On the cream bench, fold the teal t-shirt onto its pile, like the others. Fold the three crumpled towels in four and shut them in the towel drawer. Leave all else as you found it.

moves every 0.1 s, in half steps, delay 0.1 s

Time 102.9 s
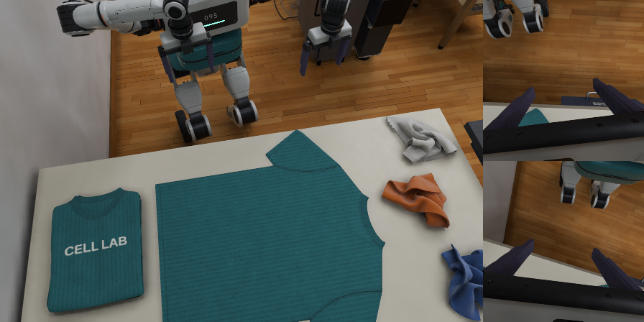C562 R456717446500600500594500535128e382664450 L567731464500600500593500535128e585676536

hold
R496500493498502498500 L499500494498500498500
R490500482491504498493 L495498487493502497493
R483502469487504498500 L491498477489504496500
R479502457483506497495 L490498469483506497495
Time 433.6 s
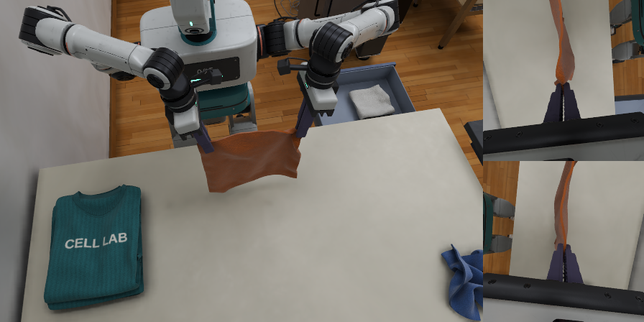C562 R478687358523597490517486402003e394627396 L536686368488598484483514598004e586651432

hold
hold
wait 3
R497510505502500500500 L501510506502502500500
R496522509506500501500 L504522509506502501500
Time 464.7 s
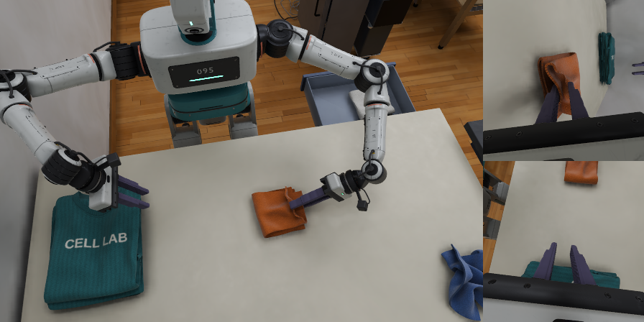C562 R431722337542591507517500401030e352665388 L539758344418554480447416490021e598703430

L528498507501500496500
L530496506
L527498505501500494500
L526498505503500485500
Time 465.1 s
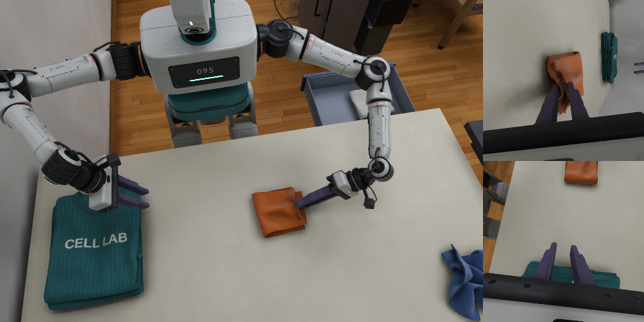C562 R431722337542591507517500401030e352665388 L545758345420556480445417490021e598702432

L526496505504500479500
L526494505504500479500
L526494505504500479500
L524492505504502479500
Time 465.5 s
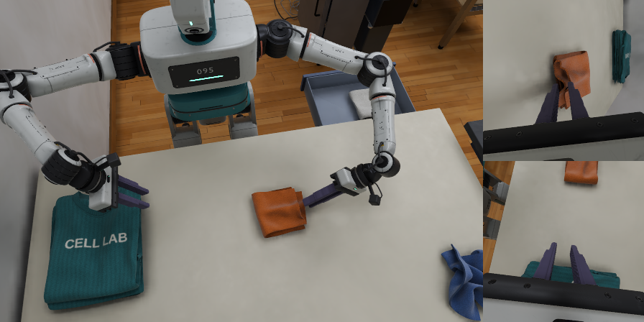C562 R431722337542591507517500401030e352665388 L550757346429568482433427488021e599698433

L519492504505502483500
L513494503503500487500
L508496500500500492500
hold
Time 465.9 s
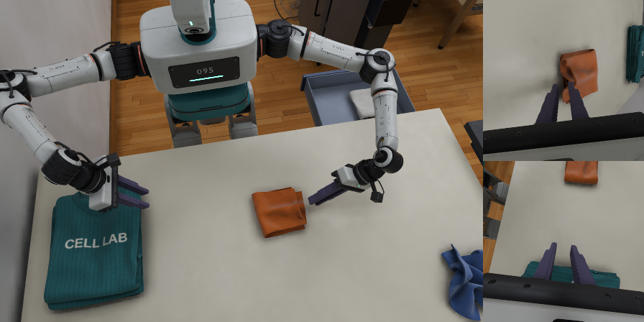C562 R431722337542591507517500401030e352665388 L554755347437576484425436487021e599695433

hold
hold
L490494500503500493500
L479486498503500487504
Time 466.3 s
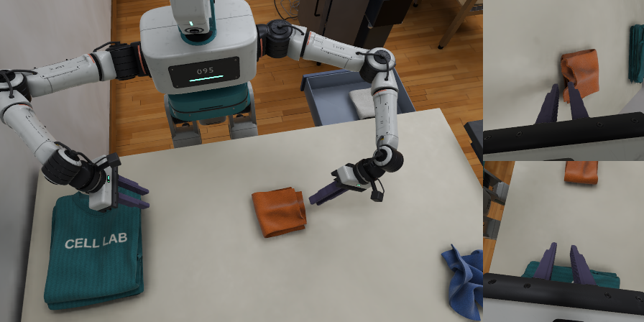C562 R431722337542591507517500401030e352665388 L553754347441579485422439486021e599695432

L468478494504500481500
L462476491505500476507
L457476490507502472500e481462459
L453480491506502470503
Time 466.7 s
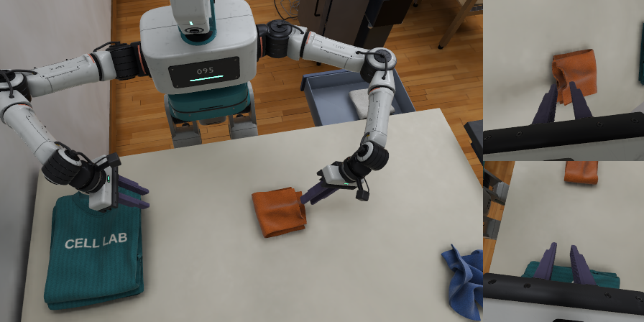C562 R431722337542591507517500401030e352665388 L546750346454588488413453484028e597689426

L451488491506500470500
L453498491508500470503
L453502489508500470500
L451504490506500470500
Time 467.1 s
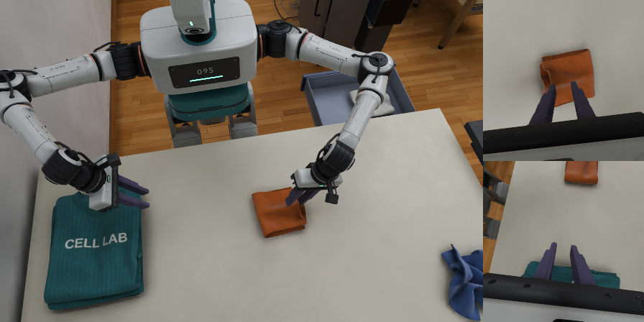C562 R431722337542591507517500401030e352665388 L535748343476597493405475483034e589682413

L451506491506502470500
L453508491509502472505
L453512491509500472500
L451516490506500470500
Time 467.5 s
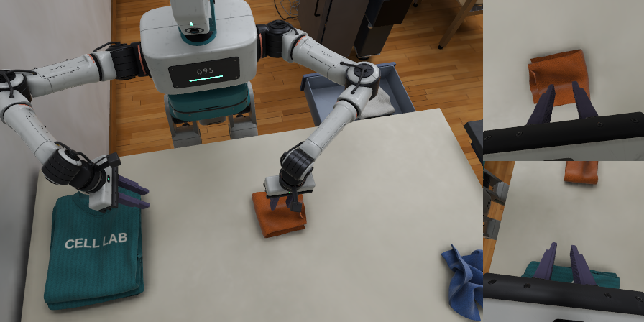C562 R431722337542591507517500401030e352665388 L524750341498600499402498482039e574677399

L453518491506500470500
L458520492505500474503
L466520495504500481500
L476516495503500485500
